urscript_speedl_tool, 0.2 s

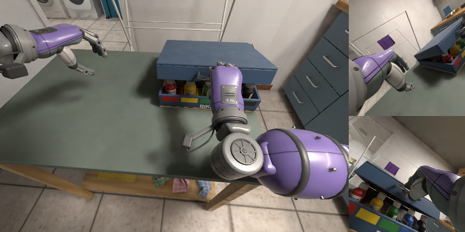R 101 250 323, 5 49 87, 3 -87 49, 0, tips 16 41 124, 21 52 124, 5 51 124, -13 54 121. L -216 230 370, 25 88 40, -47 47 -75, 44, tips 15 -17 125, 21 -76 125, 4 -76 126, -12 -77 121. Base. Head 5 52. Camera 396, 0 79 62, 100 0 0

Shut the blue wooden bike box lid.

speedl(in_tool([0.000, -0.067, 0.014, 0.00, 0.00, 0.00]), a=5) # right
rq_move(253) # right
set_thumb([0.000, 0.000, 0.000]) # right
set_index([0.000, 0.000, 0.000]) # right
set_middle([0.000, 0.000, 0.000]) # right
set_ring([0.000, 0.000, 0.000]) # right
speedl(in_tool([0.000, 0.000, 0.000, 0.00, 0.00, 0.00]), a=5) # left
rq_move(138) # left
set_thumb([0.000, 0.000, 0.000]) # left
set_index([0.000, 0.000, 0.000]) # left
set_middle([0.000, 0.000, 0.000]) # left
set_ring([0.000, 0.000, 0.000]) # left
set_base([0.000, 0.000, 0.00])
set_head([0.00, 0.00])
